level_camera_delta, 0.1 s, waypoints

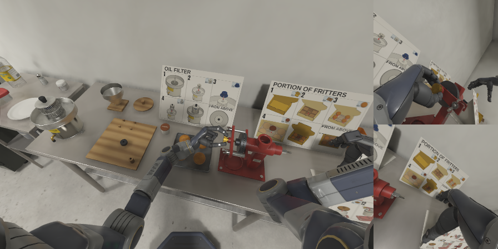R 476 455 247, 0 100 0, 42 0 91, 96, tips 15 -12 123, 21 106 124, 4 106 125, -13 107 122, -28 104 102. L 152 536 372, 97 0 -25, -22 43 -87, 19, tips 16 -29 124, 24 -63 125, 5 -65 125, -10 -42 56, -22 -42 51. Base. Head 0 50. Camera 1527, 0 77 64, 100 0 0

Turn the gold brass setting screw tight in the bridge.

R500500500t500500500 L499500501499500501486t500489497i499505499m500505498r500500500l501501501 B500500500 E501500
